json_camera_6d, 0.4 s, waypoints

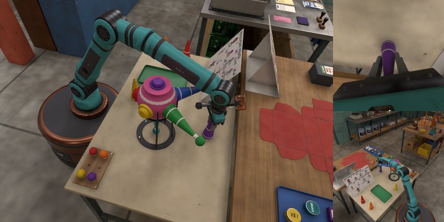R 217 68 1049, -6 63 77, -16 -77 62, 35. Base. Camera 928, 6 -64 -77
{"arm": {"position": [0.217, 0.068, 1.049], "rotation": [-0.985, 0.089, -0.145, -0.160, -0.768, 0.620], "gripper": 0.035}, "base": [0.000, 0.000, 0.000]}

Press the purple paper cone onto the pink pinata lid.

{"arm": {"position": [0.203, 0.063, 0.997], "rotation": [-0.988, 0.055, -0.143, -0.135, -0.757, 0.639], "gripper": 0.000}, "base": [0.000, -0.001, 0.000]}
